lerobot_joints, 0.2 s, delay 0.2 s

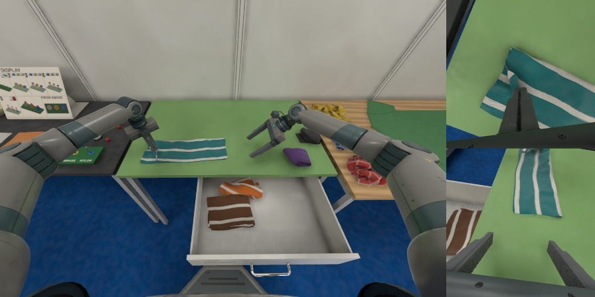R joints 65 38 -77 74 111 -62 -68, 689 -138 867, -1 67 -74, 100 1 0, 110. L joints 65 43 -72 74 74 -81 65, 705 358 833, 5 -5 -100, 59 -81 7, 3. Torso joints 745. Base. Head 0 48. Camera 136 1 1468, 67 0 -75, 0 -100 0
{"right_j1.pos": 65.0, "right_j2.pos": 37.9, "right_j3.pos": -76.5, "right_j4.pos": 74.3, "right_j5.pos": 110.6, "right_j6.pos": -61.7, "right_j7.pos": -68.0, "right_grip.pos": 86, "left_j1.pos": 65.3, "left_j2.pos": 42.7, "left_j3.pos": -72.0, "left_j4.pos": 74.2, "left_j5.pos": 73.7, "left_j6.pos": -81.4, "left_j7.pos": 65.1, "left_grip.pos": 2, "t1.pos": 745.2, "forward.pos": 0.0, "left.pos": 0.0, "turn_left.pos": 0.0, "pan.pos": 0.1, "tilt.pos": 48.0}

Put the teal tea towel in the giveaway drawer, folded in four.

{"right_j1.pos": 65.1, "right_j2.pos": 37.9, "right_j3.pos": -76.5, "right_j4.pos": 74.3, "right_j5.pos": 110.6, "right_j6.pos": -61.7, "right_j7.pos": -67.9, "right_grip.pos": 86, "left_j1.pos": 61.0, "left_j2.pos": 50.6, "left_j3.pos": -67.8, "left_j4.pos": 80.5, "left_j5.pos": 79.1, "left_j6.pos": -72.4, "left_j7.pos": 61.7, "left_grip.pos": 2, "t1.pos": 744.4, "forward.pos": 0.1, "left.pos": 0.1, "turn_left.pos": 0.0, "pan.pos": 0.1, "tilt.pos": 48.0}
